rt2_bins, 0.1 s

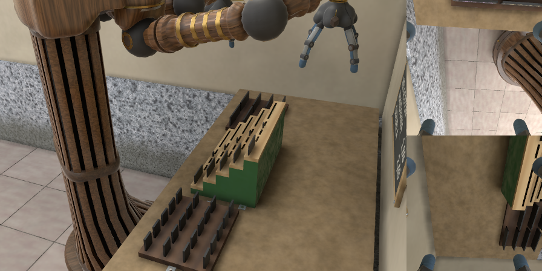R 639 -484 422, 0 0 -100, 0 100 0, 195, tips 0 -110 179, 109 0 179, 0 109 179, -109 0 179. L 571 137 333, 0 0 -100, 0 -100 0, 195, tips 0 110 179, 110 0 179, 0 -110 179, -110 0 179. Base. Camera -301 -1431 880, 38 77 -51, 89 -45 -1

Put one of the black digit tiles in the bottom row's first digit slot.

0 128 128 128 128 128 128 0 128 128 128 128 128 128 128 128 128 128 128 128 128 128 128 128 128 128 0 128 128 128 128 128 128 128 128 128 128 128 128 128 128 128
